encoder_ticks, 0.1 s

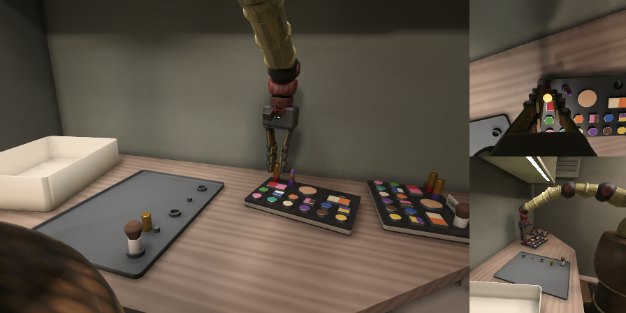R joints 2 70 7 43 0 59 7, 857 -25 70, 1 0 -100, -14 -99 0, 17. Torso joints 365. Base. Camera 80 -189 350, 89 34 -31, 37 -93 2
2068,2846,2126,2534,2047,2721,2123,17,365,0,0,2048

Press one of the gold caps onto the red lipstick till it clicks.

2068,2864,2128,2526,2047,2718,2123,0,365,0,0,2048
